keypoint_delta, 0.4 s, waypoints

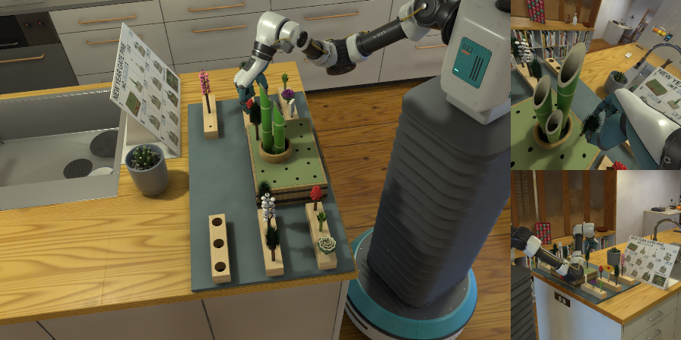R -48 838 1008, 13 97 -23, -87 0 -48, 20, tips 15 23 124, 15 71 125, 6 45 63, -10 43 56, -22 42 51. Base. Camera 1054, -4 74 67, 100 6 0

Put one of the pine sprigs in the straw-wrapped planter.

R499510500505500503497500498t500497500i500503500m500499501r500500500l500500500 B500500500
